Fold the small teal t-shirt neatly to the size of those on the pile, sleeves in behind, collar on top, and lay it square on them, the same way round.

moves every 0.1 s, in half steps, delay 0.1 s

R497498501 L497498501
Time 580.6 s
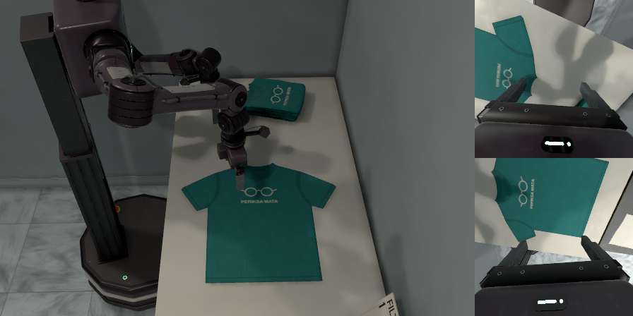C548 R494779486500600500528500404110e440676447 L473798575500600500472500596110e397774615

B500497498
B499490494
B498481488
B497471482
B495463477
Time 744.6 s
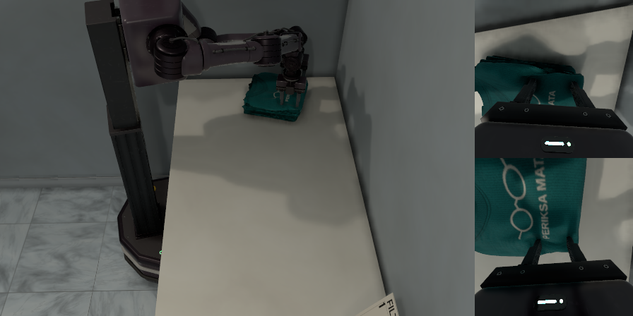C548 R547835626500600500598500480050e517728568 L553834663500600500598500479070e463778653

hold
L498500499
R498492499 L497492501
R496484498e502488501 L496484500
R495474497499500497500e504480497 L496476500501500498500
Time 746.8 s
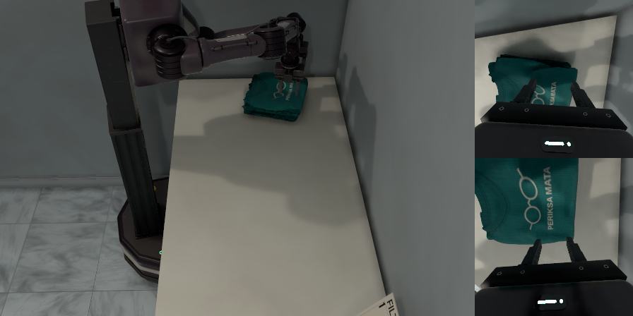C548 R545820626503600500598497480051e519718564 L552820664503600500598497479071e461779655

R493492496499502497503 L494490499499500497504
R488482494500502496511 L488482496498500495508
R480474490500500496500 L482476495498500495500
R475468487500500496521 L479468496499500493515
R472464485501500494500 L475462496498500490500
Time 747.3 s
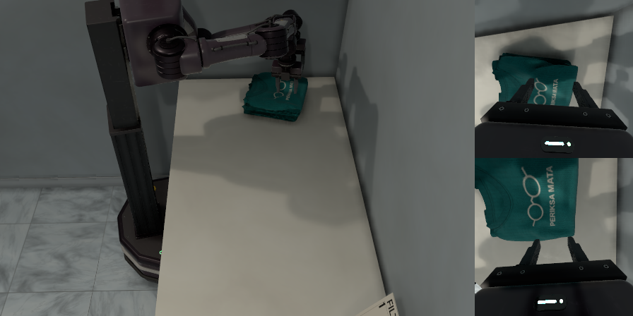C548 R542816625506600499598494479063e520716561 L549816663507600498598493479084e458781655

R465458484502500492514 L471460496497500487507
R458458481500500491500 L466456496497500487500
R455458479500500491506 L462454496496500487505
R451460477500500491500 L455454495496500487500
R448462475500500491506e498468481 L452456493497500487504
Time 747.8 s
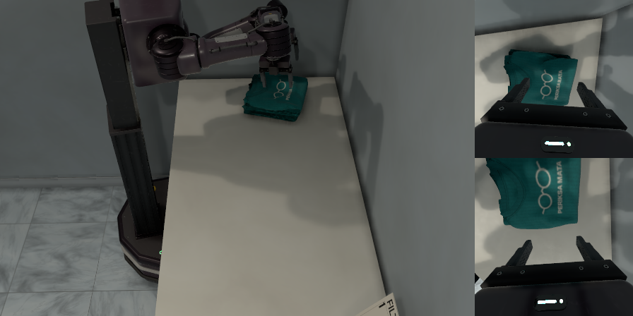C548 R532805620515599501597486479090e521709553 L541804662520598496596480480098e449786654

R444464473500500491500e494454490 L451458495497500487500
R442466472500500491505e491452495 L449460494497500487503
R442470472499500493500e487450503 L448462496497500487500
R442474472499500493505e487454503 L448464496498500490503
R444478473501500494500e487460504 L451468495497500492500
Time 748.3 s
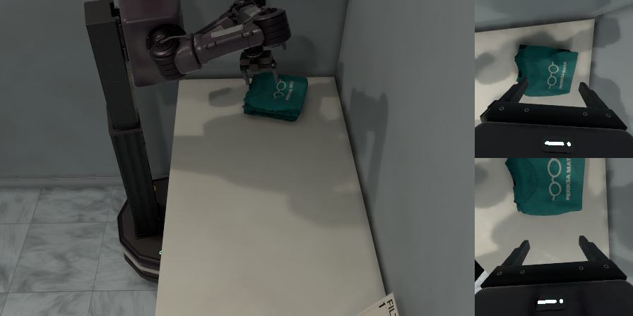C548 R517796613523597501595478479106e520696550 L527793661532595494593468480108e436790652

R449482476500500496503e486460511 L454474494497500492500e465504498
R456486480500502496500e486470513 L460480495497500492500
R460490482500502496500e493484510 L465484498499500493500
R470494484499500497500 L474486498500500496500
R479496489 L481490497499500497500
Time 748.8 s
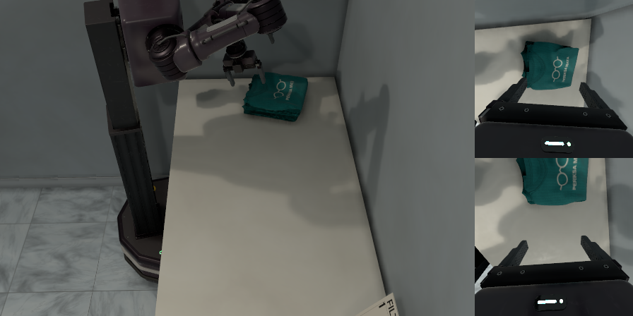C548 R504792606528596501594473478109e516687553 L515787660539592492590460481107e424791651

R489496495 L490494497
R496498498
L498500499
hold
R496498498501500498500
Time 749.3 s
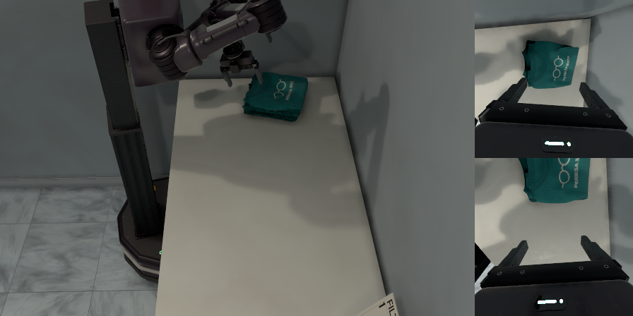C548 R503792606528596501594473478109e516687553 L514786660540591492589460481107e423791650

hold
L496498498
hold
hold
hold
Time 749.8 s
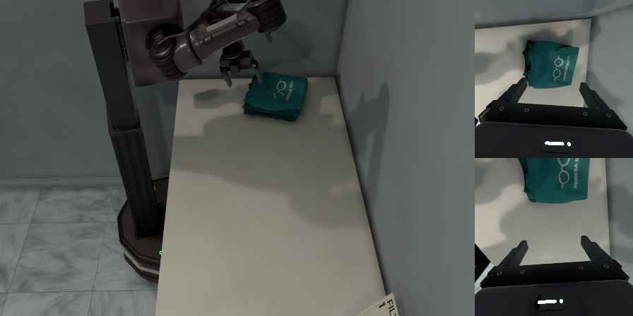C548 R502791606529596501594472478109e516687553 L514786660540591492589460481107e423791650

hold
R498500499
hold
hold
hold
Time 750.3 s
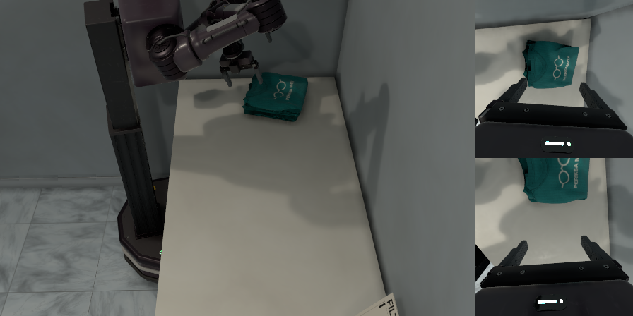C548 R503792606529596501594472478109e516687553 L514786660540591492589460481107e423791650

done
